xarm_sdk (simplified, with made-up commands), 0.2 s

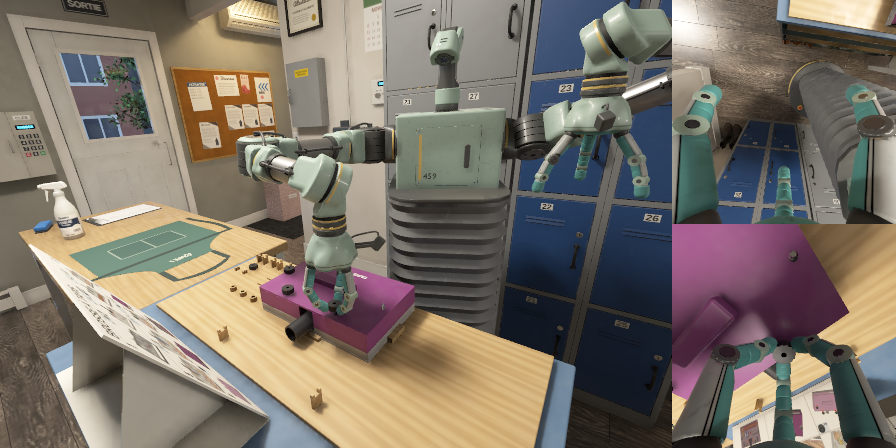R 517 -225 99, 1 -1 -100, 100 -10 1, 19, tips 0 -17 146, 15 9 146, -16 9 146. L 343 225 287, 0 0 -100, 21 -98 0, 142, tips 0 82 147, 71 -41 147, -71 -41 147. Base. Camera 1006 -72 445, -91 -25 -34, -24 97 -7
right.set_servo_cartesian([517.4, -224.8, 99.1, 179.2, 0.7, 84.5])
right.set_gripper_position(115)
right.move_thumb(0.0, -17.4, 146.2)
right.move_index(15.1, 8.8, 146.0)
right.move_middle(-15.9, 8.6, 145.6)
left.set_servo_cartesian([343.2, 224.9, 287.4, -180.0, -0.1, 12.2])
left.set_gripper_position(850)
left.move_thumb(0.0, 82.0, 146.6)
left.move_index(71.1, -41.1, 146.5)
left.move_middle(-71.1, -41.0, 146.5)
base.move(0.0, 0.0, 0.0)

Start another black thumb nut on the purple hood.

right.set_servo_cartesian([517.6, -224.4, 98.8, 179.3, 0.8, 84.5])
right.set_gripper_position(28)
right.move_thumb(0.0, -5.2, 140.3)
right.move_index(-0.6, 1.2, 137.9)
right.move_middle(-0.6, -0.4, 137.3)
left.set_servo_cartesian([343.5, 224.8, 287.3, -179.9, -0.1, 12.2])
